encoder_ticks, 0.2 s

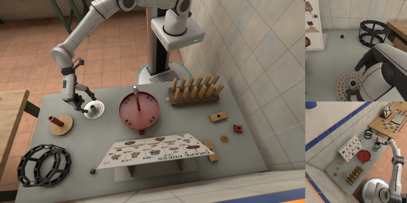R joints 82 66 54 35 65 -75, 355 -699 71, 32 35 -88, 72 -70 -1, 40, tips 21 24 177, 21 109 178, 9 62 105, -14 57 94, -30 55 85. Torso joints 501. Base. Camera 853 -512 806, -44 19 -88, 40 92 0
2977,2797,2660,2450,2792,1193,40,21,24,177,21,109,178,9,62,105,-14,57,94,-30,55,85,501,0,0,2048

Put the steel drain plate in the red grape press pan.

2978,2790,2676,2466,2775,1189,41,22,23,177,21,109,178,9,62,105,-14,57,94,-30,55,85,501,0,0,2048
